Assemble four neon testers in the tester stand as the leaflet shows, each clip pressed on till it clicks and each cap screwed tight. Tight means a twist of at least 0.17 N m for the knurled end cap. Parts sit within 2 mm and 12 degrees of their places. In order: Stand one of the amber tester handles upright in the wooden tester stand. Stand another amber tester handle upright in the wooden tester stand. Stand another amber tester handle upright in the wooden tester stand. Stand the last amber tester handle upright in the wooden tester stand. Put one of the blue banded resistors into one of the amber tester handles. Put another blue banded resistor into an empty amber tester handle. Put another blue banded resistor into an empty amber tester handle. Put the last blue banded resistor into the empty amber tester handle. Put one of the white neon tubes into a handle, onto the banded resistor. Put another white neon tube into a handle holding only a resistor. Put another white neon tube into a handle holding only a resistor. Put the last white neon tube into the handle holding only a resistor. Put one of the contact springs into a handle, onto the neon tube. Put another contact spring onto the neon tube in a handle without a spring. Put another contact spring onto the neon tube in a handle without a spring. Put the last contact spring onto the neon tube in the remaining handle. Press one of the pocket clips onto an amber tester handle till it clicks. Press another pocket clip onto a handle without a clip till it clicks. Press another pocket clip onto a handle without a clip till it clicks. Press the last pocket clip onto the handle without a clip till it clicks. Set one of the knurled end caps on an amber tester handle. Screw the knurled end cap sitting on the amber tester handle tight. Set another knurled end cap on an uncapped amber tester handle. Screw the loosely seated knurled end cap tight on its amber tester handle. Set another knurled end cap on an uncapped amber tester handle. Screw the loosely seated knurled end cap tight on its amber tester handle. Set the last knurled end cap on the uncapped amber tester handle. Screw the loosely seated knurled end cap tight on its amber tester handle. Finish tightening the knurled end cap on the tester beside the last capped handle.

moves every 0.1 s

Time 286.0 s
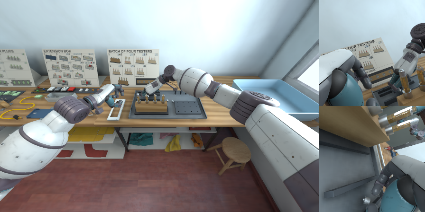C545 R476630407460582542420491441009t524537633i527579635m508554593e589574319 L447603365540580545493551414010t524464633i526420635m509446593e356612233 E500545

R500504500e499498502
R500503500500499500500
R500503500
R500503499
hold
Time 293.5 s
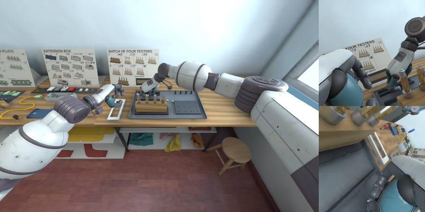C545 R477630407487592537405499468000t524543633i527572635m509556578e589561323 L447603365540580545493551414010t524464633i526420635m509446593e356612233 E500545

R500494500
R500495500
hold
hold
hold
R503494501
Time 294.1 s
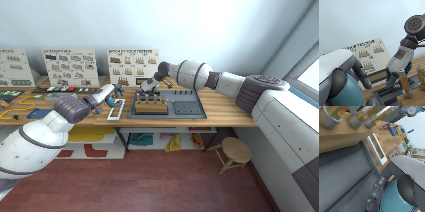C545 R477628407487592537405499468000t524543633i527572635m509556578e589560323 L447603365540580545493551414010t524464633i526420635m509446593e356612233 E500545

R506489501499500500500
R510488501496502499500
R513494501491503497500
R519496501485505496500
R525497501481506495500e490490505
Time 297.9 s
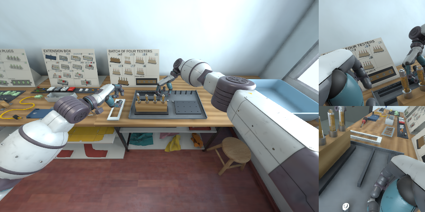C545 R507633406499592462400500503001t524543633i527573635m509556578e567563327 L447603365540580545493551414010t524464633i526420635m509446593e356612233 E500545

Rt500497500i500504500m500499504
Rt500494500i499507500m500498508
Ri499506500m500498509
Rm499500508
Rm499501506
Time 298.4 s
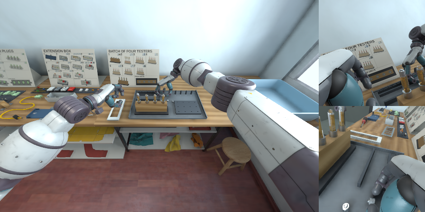C545 R507633406499592462400500503010t524537633i526580635m509553588e567563327 L447603365540580545493551414010t524464633i526420635m509446593e356612233 E500545

Rt500499500m500501504
hold
Rm500500501
Rm500500501
R500499500
R500493500e503493501
R500488501501500500500
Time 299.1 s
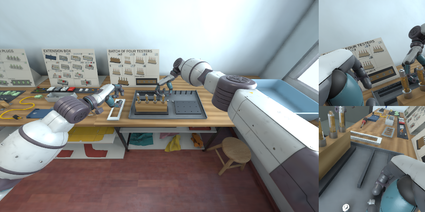C545 R507632406499593462400500503011t524536633i526580635m509554593e568562327 L447603365540580545493551414010t524464633i526420635m509446593e356612233 E500545

R501488500507500500500
R501492498514499500500
R501494496522499500500
R501493496527498500500e566486483
R501493495531498501500e565486480
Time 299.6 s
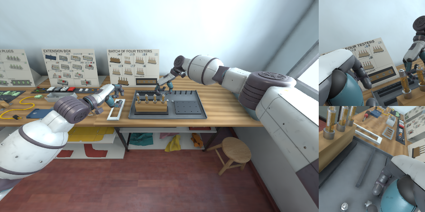C545 R507629407501599488400501502011t524536633i526580635m509554593e590557323 L446603365540580545493551414010t524464633i526420635m509446593e356612233 E500545

R500493494533498501500e560488477
R501496493535498501500e556491475
R502496494535497501500e548492476
R502498494533497502500e540494478
R501498495531498502500
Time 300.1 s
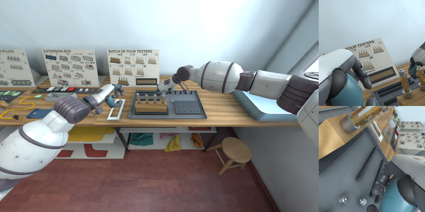C545 R508626406499587549400500498011t524536633i526580635m509554593e615551312 L447603365540580545493551414010t524464633i526420635m509446593e356612233 E500545

R501500495526498502500
R501499496520498501500
R501500498513498501500
R500500499508499501500
hold
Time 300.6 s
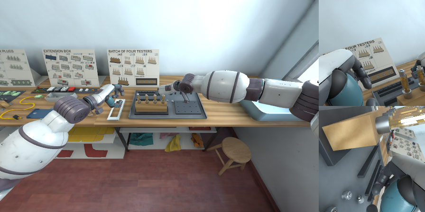C545 R508626406496572569400499495011t524536633i526580635m509554593e624553306 L447603365540580545493551414010t524464633i526420635m509446593e356612233 E500545

hold
hold
hold
hold
R499505500500497499500
R499509501500495499500
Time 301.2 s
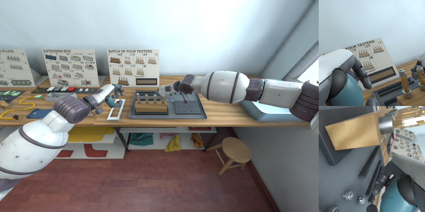C545 R508627406495571570400500493011t524536633i526580635m509554593e624554306 L447603365540580545493551414010t524464633i526420635m509446593e356612233 E500545

R498510502500494500500e494488506
R498509502500495500500e494489506
R499508501500496500500
R500507500
R500504500
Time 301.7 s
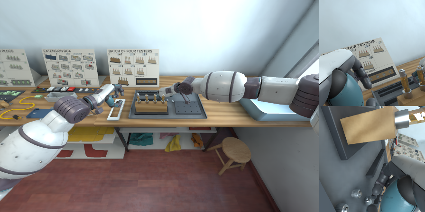C545 R508630406490571569401500487011t524536633i526580635m509554593e622550308 L447603365540580545493551414010t524464633i526420635m509446593e356612233 E500545

hold
hold
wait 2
R500501500
R500503500
R500504500
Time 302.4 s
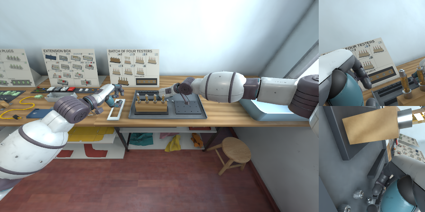C545 R507632406490571569401500487011t524536633i526580635m509554593e621551309 L447603365540580545493551414010t524464633i526420635m509446593e356612233 E500545

R500503500
R501502500
R501502500
hold
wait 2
Rt500503500i500496500
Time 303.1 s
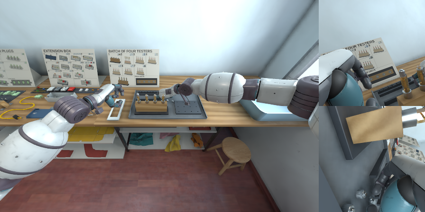C545 R508633406490571569401500487011t524536633i526580635m509554593e621551308 L447603365540580545493551414010t524464633i526420635m509446593e356612233 E500545

Rt500505500i501495500
Ri501495500
Ri501495500
Rt500502500i500495500
Rt500502500i500495500
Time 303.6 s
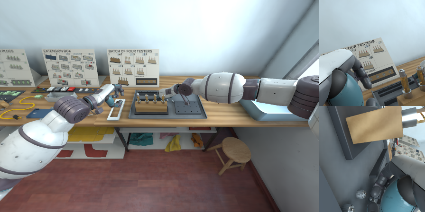C545 R508633406490571569401500487002t524541633i527572635m509554593e621551308 L447603365540580545493551414010t524464633i526420635m509446593e356612233 E500545

Rt500503500i501495500
Rt500499500i500499500
Rt500502498i500498498m500500499
Rt501505497i501496497m500499496
Rt501506497i501495497
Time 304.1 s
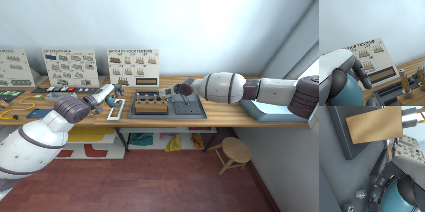C545 R508633406490571569401500487000t524542633i527570635m509554592e621551308 L447603365540580545493551414010t524464633i526420635m509446593e356612233 E500545

Rm500500496
R500498500t501506498i501494498m500500496
R500493500m500500496
R500490500498501500500t501507498i501494497m500500496
R499490500495503500500
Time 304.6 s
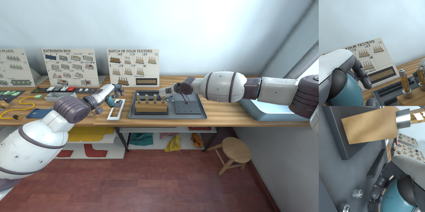C545 R508631406491571569401500487000t524542633i527570636m509554585e622550308 L447603365540580545493551414010t524464633i526420635m509446593e356612233 E500545

R498490500490507500500m500500496
R498489500484511500500e490485508
R498488501478514501500e485482511
R498487501474516501500m500501498e481482513
R498489500475519503500e482485512
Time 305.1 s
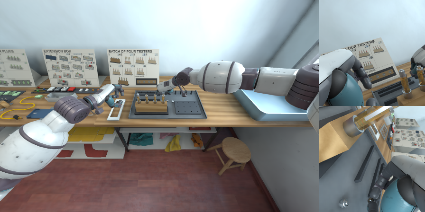C545 R508626406501589545400498507000t524542633i527570636m509554580e616544313 L447603365540580545493551414010t524464633i526420635m509446593e356612233 E500545

R498492500480523506500e491486506
R500497500485527509500e497487502
R500498500488529511500
R500497500490530511500
R500499500490530511500
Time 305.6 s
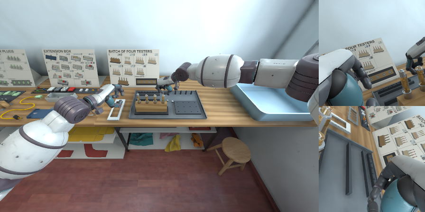C545 R507624405502598519412492547000t525542633i527569635m509555579e614538314 L447603365540580545493551414010t524464633i526420635m509446593e356612233 E500545

R500499500490530511500
R501501499490530511500e505504497
R502501499490530511500
R501500500490530511500
R501500500490530511500
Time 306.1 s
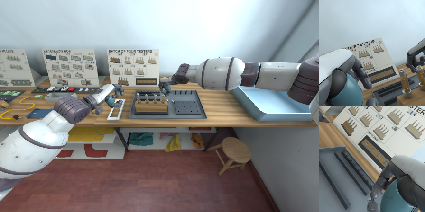C545 R507624404487599502455492589000t525542633i527569635m509555579e616541313 L447603365540580545493551414010t524464633i526420635m509446593e356612233 E500545

R501502499490530511500e501512499
R502504498492527515500
R502507497495522520500
R504510497498518525500
R503512497500516528500e524543476
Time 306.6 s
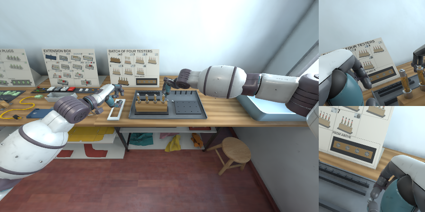C545 R507626403458591500498498600000t525542633i527570635m509555579e622552308 L447603365540580545493551414010t524464633i526420635m509446593e356612233 E500545

R503514497501514527500
R501512497501511523500
R501510498501508517500
R500508499501505511500
R500509499501503505500
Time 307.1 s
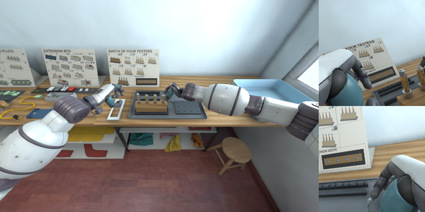C545 R506630402431572511516501599000t525542633i527570635m509555579e628571298 L447603365540580545493551414010t524464633i526420635m509446593e356612233 E500545

R499509500
R499507500
hold
hold
hold
R500501500
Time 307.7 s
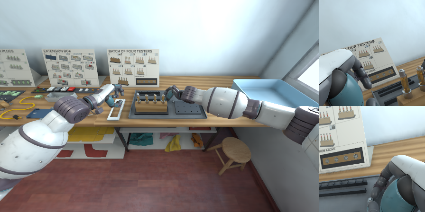C545 R506633402430571512517500599000t525542633i527570635m509555579e628574298 L447603365540580545493551414010t524464633i526420635m509446593e356612233 E500545

R500502500
R500503500
R500503500
R500503500
R500503500
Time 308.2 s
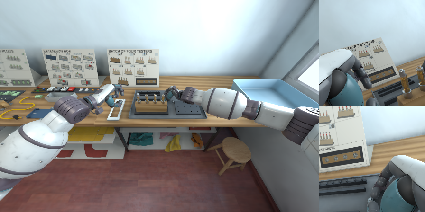C545 R506634402430571512517500599000t525542633i527570635m509555579e627575297 L447603365540580545493551414010t524464633i526420635m509446593e356612233 E500545

R500503500
R500503500
R500502500
hold
R500500500
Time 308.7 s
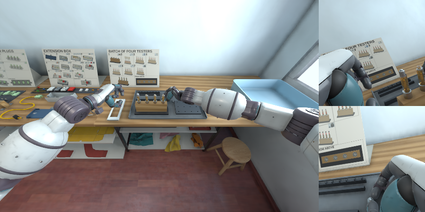C545 R506635402430571512517500599000t525542633i527570635m509555579e627575297 L447603365540580545493551414010t524464633i526420635m509446593e356612233 E500545

hold
hold
hold
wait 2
Rt500505497i501496498m500501499
Rt500502499i500499499m500501500
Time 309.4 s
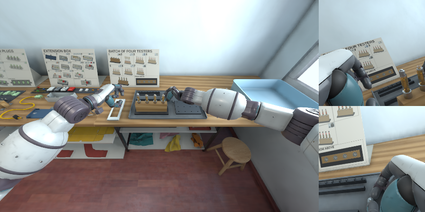C545 R506635402430571512517500599000t525542633i527570635m509556579e627575297 L447603365540580545493551414010t524464633i526420635m509446593e356612233 E500545

Rt500499500i500501500m500499500
Rm500499501
Rt500498500i500501500
Ri500501500
Rt500497500i499503500
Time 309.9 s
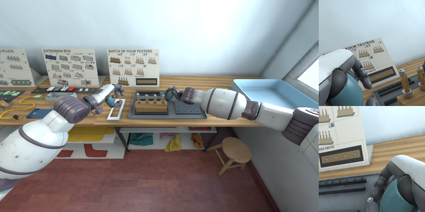C545 R506635402430571512517500599003t525540633i527572636m509555580e627575297 L447603365540580545493551414010t524464633i526420635m509446593e356612233 E500545

Rt500494500i499508500m500500504
Rt500493500i499509500m500500507
Rt499496500m500499509
Rt499500500m500500507
Rt500501500m500500505
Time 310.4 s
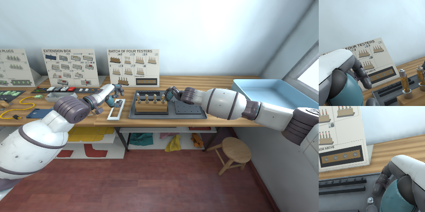C545 R506635402430571512517500599013t524535633i526581636m509554590e627575297 L447603365540580545493551414010t524464633i526420635m509446593e356612233 E500545

Rt500501500m500501503
Rm500500502
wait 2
R500499500
R500493500
R500487500500499500500
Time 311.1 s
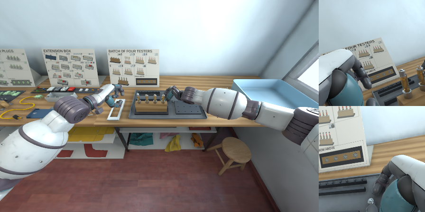C545 R506633402430571512517500599012t524535633i526581636m509554592e627575297 L447603365540580545493551414010t524464633i526420635m509446593e356612233 E500545

R500485501501495497500
R500488502502489492500
R499488503502483487500e495461517
R498488503502478483500e491453520
R498488503503475481500e486448522
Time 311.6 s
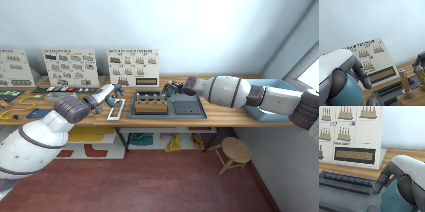C545 R506628402441581501495496600012t524535633i526581636m509554592e626560303 L447603365540580545493551414010t524464633i526420635m509446593e356612233 E500545

R499488503504474480500e482450522
R499489503504473480500e480462519
R498491502504472481500e479478516
R498492502505471482500
R498495501507469485500
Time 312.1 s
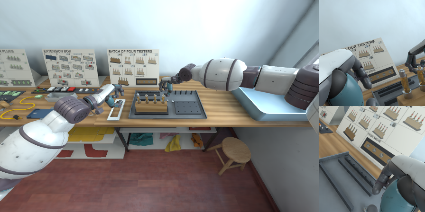C545 R507624403473596488449497586012t524535633i526581636m509554592e617545312 L447603365540580545493551414010t524464633i526420635m509446593e356612233 E500545

R500498501509468489500e489525505
R500500501509467491500e489539502
R502503501509466492500
R500501501509468493500
R499502500507474494500
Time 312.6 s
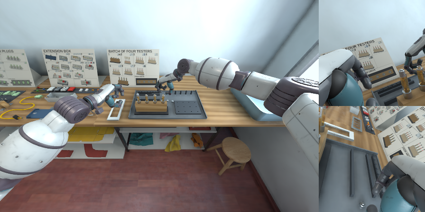C545 R507624404494600495410497544012t524535633i526581636m509554592e610557314 L447603365539580545493551414010t524464633i526420635m509446593e356612233 E500545

R499501499505482496500
R500501499502489498500
R502501500501495499500
R501500501
hold
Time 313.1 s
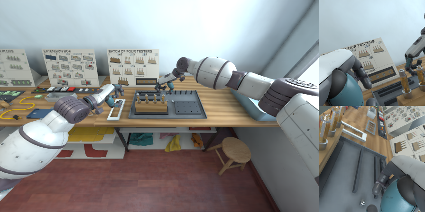C545 R508624404498600500404499526012t524535633i526581636m509554592e607559315 L447603365540580545493551414010t524464633i526420635m509446593e356612233 E500545

hold
hold
R497506498500500499500
R494513497
R493517497
R495516498e497505501
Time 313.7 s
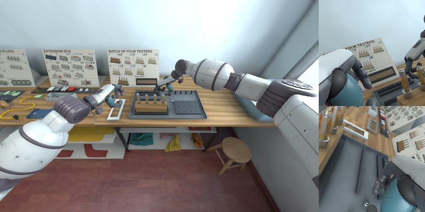C545 R506627403499600499404500526012t524535633i526581636m509554592e606561316 L447603365540580545493551414010t524464633i526420635m509446593e356612233 E500545

R497515499e497504501
R499512499
R500507500
hold
hold
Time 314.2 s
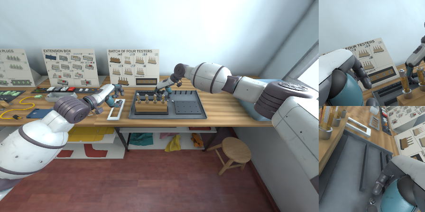C545 R505633403499600499404500526012t524535633i526581636m509554592e605562316 L447603365540580545493551414010t524464633i526420635m509446593e356612233 E500545

hold
Rt500503500i501496500
Rt500504500i501495500
Rt500504500i501495500
Ri500495500
Ri500495500
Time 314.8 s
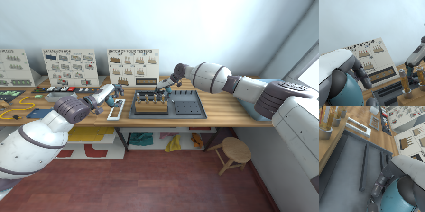C545 R505633403499600499404499527004t524540633i527574636m509554592e605562316 L447603365540580545493551414010t524464633i526420635m509446593e356612233 E500545

Rt500502500i500495500
Rt500503500i501495500
Rt500504500i501495500
Rt500504500i501495500
Rt500501499i500498499
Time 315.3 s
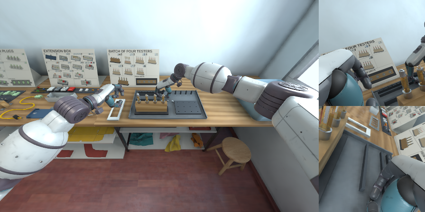C545 R505632403499600500404499527000t524542634i528569637m509554592e605562316 L447603365540580545493551414010t524464633i526420635m509446593e356612233 E500545

Rt500503498i500497497m500500498
Rt501505497i501495496m500499496
R500497500t501506497
R500491500t501507497i501494497m500500496
R500484500m500500496
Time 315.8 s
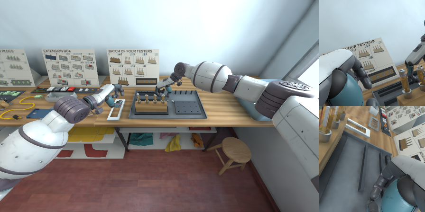C545 R505631403499600499404500527000t524542634i527569636m509553588e606561316 L447603365540580545493551414010t524464633i526420635m509446593e356612233 E500545

R500480500m500500496
R499475499m500500496
R498466498e504481501
R496460495500492500500m500500496e499480504
R492459490500478500500e488485508
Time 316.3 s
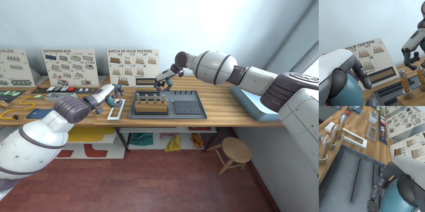C545 R505617402499600500403499523000t524542634i527569636m509554582e607554316 L447603365540580545493551414010t524464633i526420635m509446593e356612233 E500545

R488464484499464500500e475492513
R485465481499456499500m500502498e463493517
R483468479499453499500e456490519
R481467478499452499500e450486519
R481472476498451499500e447483518
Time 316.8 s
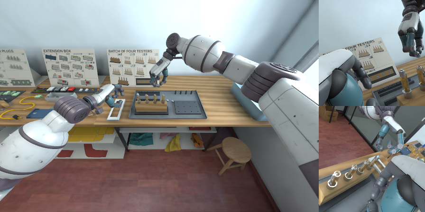C545 R498599392499600501412500453000t524542634i527569636m509556579e591549324 L447603365539580545493551414010t524464633i526420635m509446593e356612233 E500545

R480476475498451499500e445484516
R480484475499451498500e446487513
R479490474499451498500e449483510
R479495473499451498500e453469508
R478497472499452498500e457457505
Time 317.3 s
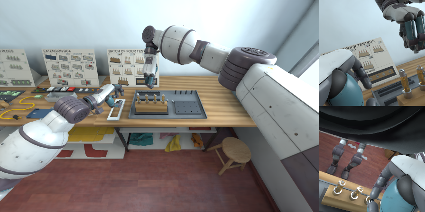C545 R488591379499600500477500403000t524542634i527569636m509556579e567540329 L447603365539580545493551414010t524464633i526420635m509446593e356612233 E500545

R480498474499454499500e460452502
R484500478499458499500e466460499
R488502484500467499500e475472498
R490506487500480499500e484487499
R494510491500490499500e492498500
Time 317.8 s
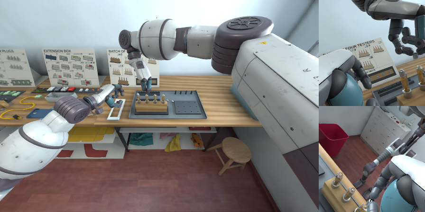C545 R480592369501600500540499408000t524542634i527569636m509556579e554523329 L447603365540580545493551414010t524464633i526420635m509446593e356612233 E500545

R498512496e496503501
R499509499
hold
R500501500
hold
hold
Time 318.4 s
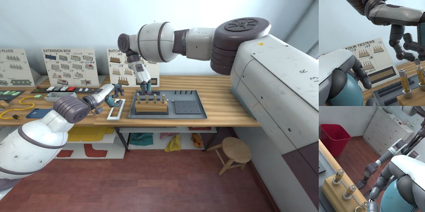C545 R480595368501600500541499409000t524542634i527569636m509556579e553524329 L447602365540580545493551414010t524464633i526420635m509446593e356612233 E500545

R500501500t501508496i501493496
R500503499
R500504499
R500503500
R501503500
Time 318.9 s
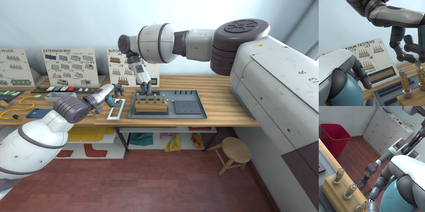C545 R480596368501600500541499409000t524542634i527569636m509556579e553525329 L447602365540580545493551414010t524464633i526420635m509446593e356612233 E500545

R500503500
R500503500
R500502500
R500502500
hold
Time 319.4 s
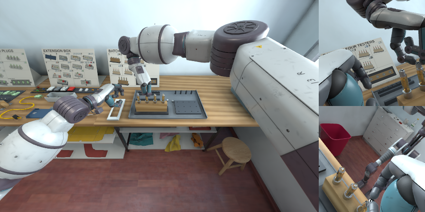C545 R480597368501600500541499409000t524542634i527569636m509556579e553525330 L447602365540580545493551414010t524464633i526420635m509446593e356612233 E500545

hold
R500500500499508500500
R500500500500518500500
R500500501500530500500e517502500
R500500501500540500500
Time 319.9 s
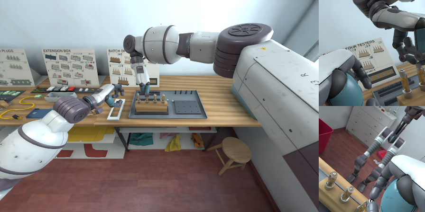C545 R480597368502600500513499401000t524542634i527569636m509556579e556527330 L447602365540580545493551414010t524464633i526420635m509446593e356612233 E500545

R500500501500550501500e542501497
R501500502500556501500
R501500502500560502500e563496490
R500500502500561502500e566491485
R501499502501560502500e563483482
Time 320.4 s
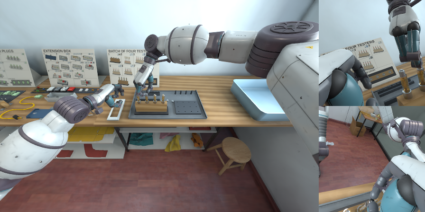C545 R479598369503600499424501435000t524542633i527569636m509556579e581525326 L446603365540580545493551414010t524464633i526420635m509446593e356612233 E500545

R501499501501559502500e557476480
R501499501501554503500e544466479
R501499500501549503500
R500500500501543503500e512447481
R499499499501537502500
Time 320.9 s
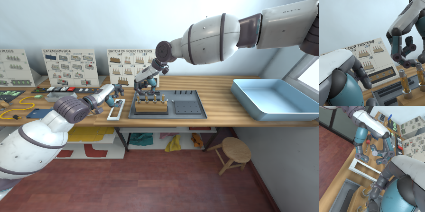C545 R480598370501600499401501516000t524542633i527569636m509556579e597506317 L446602365540580545493551414010t524464633i526420635m509446593e356612233 E500545

R499500499501532501500
R499500498501529501500e458425481
R500501498501526501500
R500501499501520500500
R500500499501515499500e453458484
